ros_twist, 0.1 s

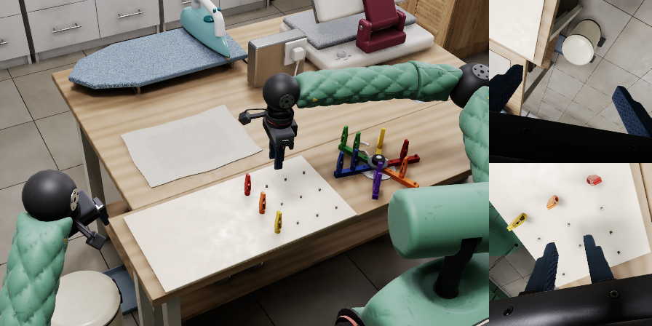R 659 35 166, 0 0 -100, 99 -14 0, 32. L 454 567 295, 37 -16 -91, -23 94 -26, 110. Base. Camera -440 630 1214, 69 -32 -65, -40 -92 3

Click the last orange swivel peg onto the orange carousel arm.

right_twist: {linear: {x: -0.056, y: 0.107, z: -0.158}, angular: {x: -0.01, y: 0.01, z: 0.62}}
right_gripper: {position: 0.032}
left_twist: {linear: {x: -0.003, y: 0.006, z: -0.002}, angular: {x: 0.00, y: 0.00, z: 0.00}}
left_gripper: {position: 0.110}
cmd_vel: {linear: {x: 0.000, y: 0.000}, angular: {z: 0.00}}
